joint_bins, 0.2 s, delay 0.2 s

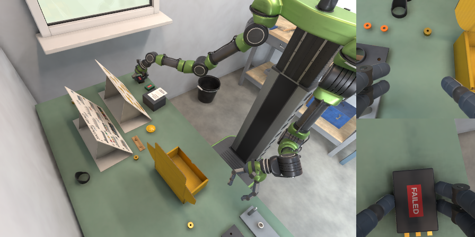R joints 55 34 57 23 -52 116, 476 -785 825, -4 -34 -94, -99 11 0, 45, tips 0 -32 145, 12 30 147, -12 30 147. L joints 17 3 124 48 -95 80, 567 262 992, 64 4 -77, 7 -100 0, 60, tips 0 39 145, 12 -38 146, -12 -38 146. Torso joints 620. Base. Camera 1017 339 1829, -42 -49 -76, -81 58 8

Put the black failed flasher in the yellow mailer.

128 127 134 126 123 131 57 128 128 128 128 128 128 128 128 128 128 128 128 128 128 128 122 128 128 128 128 128 128 128 128 128 128 128 128 128
